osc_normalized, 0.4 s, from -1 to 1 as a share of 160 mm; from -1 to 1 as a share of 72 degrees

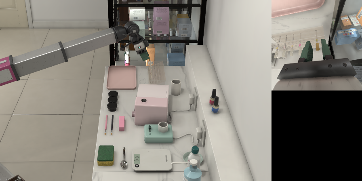R 456 967 91, 29 30 -91, -72 69 0, 28. Camera 1889 -554 1145, -60 61 -52, 71 70 0

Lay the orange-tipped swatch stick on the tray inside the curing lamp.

[0.022, 0.027, -0.052, 0.000, 0.000, 0.000, 0.40]
